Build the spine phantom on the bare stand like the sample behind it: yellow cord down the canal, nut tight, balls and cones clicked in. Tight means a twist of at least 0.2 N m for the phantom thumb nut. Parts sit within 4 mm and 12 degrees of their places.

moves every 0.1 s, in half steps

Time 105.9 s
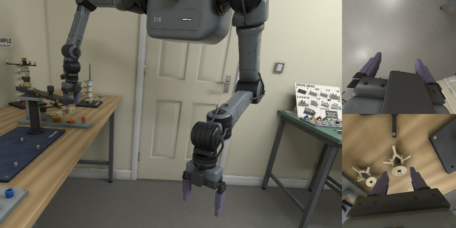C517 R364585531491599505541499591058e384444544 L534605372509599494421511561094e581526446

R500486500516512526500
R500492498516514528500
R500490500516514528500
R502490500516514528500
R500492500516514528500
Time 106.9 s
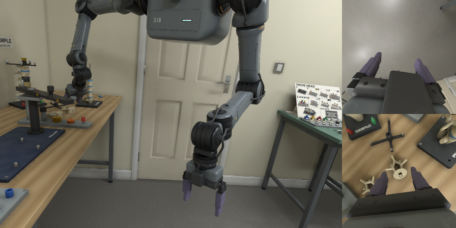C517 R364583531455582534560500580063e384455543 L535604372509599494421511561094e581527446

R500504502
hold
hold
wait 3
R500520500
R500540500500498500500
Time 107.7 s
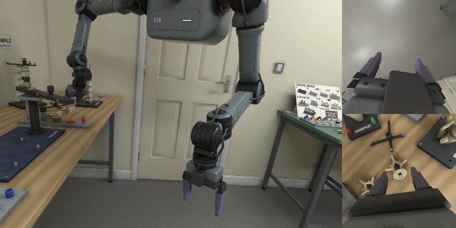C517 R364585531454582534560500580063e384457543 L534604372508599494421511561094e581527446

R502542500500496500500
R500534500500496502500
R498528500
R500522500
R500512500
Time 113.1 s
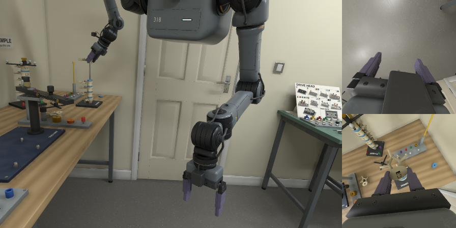C517 R373526579440580511518500598044e398403543 L535604372509599494421511561094e581526446

hold
hold
R500502500
R502506500
R502510500
R502514500
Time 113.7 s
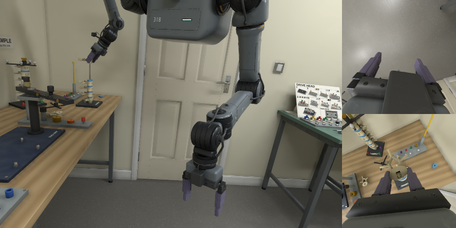C517 R373526579440579511518500598044e398404544 L534604372508599494421511561094e581526446

R502516500
hold
hold
R496500501
R486486502
R473482506
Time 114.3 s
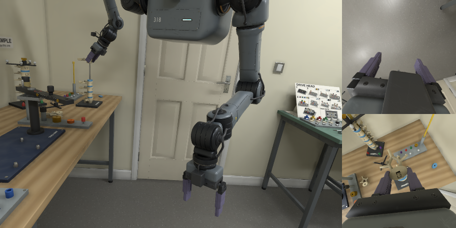C517 R371525580440579511518500598044e398403543 L535604372509599494421511561094e581527446

R469490507
R479498505
hold
hold
hold
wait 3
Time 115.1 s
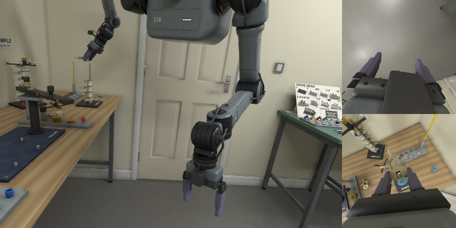C517 R367524581440580511518500598044e398401541 L535604372509599494421511561094e581526446

R516500496
R529502492
R529504492
R519506495
R508508499
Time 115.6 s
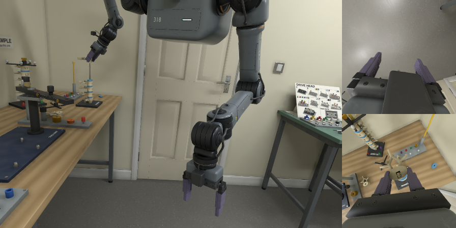C517 R372524579440580511518500598044e399402543 L535604372509599494421511561094e581526446

R502508502
R500506500
hold
hold
hold
R500502502
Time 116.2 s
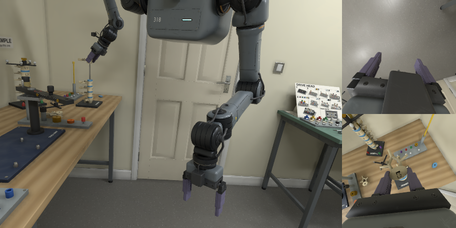C517 R373526579440580511518500598044e398403543 L534604372509599494421511561094e581526446

R500504502
R500510500
R498514498
hold
R498502500
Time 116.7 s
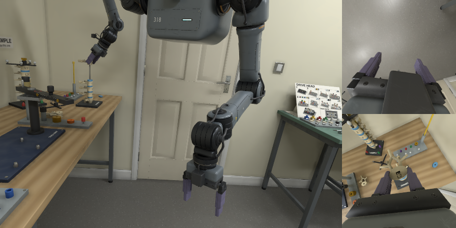C517 R373528579441580511518500598044e398405544 L535604372509599494421511561094e581526446

hold
hold
R498512500
R498526500
R500536498
R498540498
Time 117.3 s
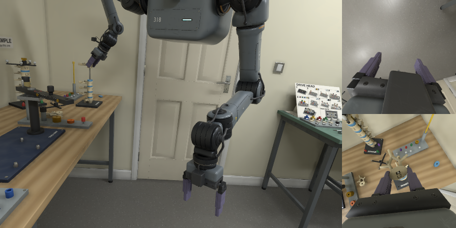C517 R373534579440580511518500598044e396410546 L535604372509599494421511561094e581526446

R498554500
R498568500
R498566500
R498554498
R498540498
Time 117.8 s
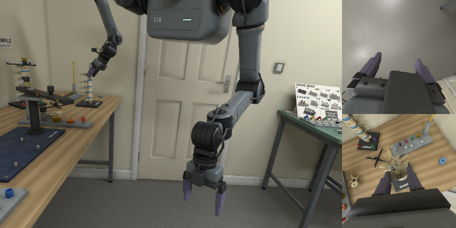C517 R373550579441580511518500598044e392425550 L535604372509599494421511561094e581526446

R498528500500500500513
R498516500
hold
hold
hold
